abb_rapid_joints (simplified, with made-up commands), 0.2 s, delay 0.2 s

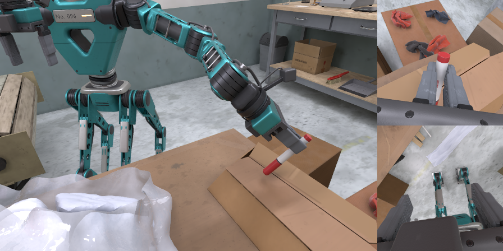R joints 109 5 -86 84 -72 97 -100, 407 50 330, 0 0 -100, 0 -100 0, 94. L joints 63 56 -54 47 24 -80 -97, 501 707 174, -1 73 -68, 100 3 2, 16. Torso joints 130. Camera 965 553 498, -84 -15 -52, -15 99 -4
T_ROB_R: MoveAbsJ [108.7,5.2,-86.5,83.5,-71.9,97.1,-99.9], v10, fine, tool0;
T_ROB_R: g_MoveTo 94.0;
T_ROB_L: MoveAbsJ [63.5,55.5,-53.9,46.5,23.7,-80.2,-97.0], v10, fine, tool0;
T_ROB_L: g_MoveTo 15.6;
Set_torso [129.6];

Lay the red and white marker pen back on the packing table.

T_ROB_R: MoveAbsJ [108.7,5.2,-86.5,83.6,-72.0,97.0,-99.9], v10, fine, tool0;
T_ROB_L: MoveAbsJ [61.5,59.5,-48.9,59.8,35.9,-94.6,-88.0], v300, fine, tool0;
T_ROB_L: g_MoveTo 0.0;
Set_torso [130.5];
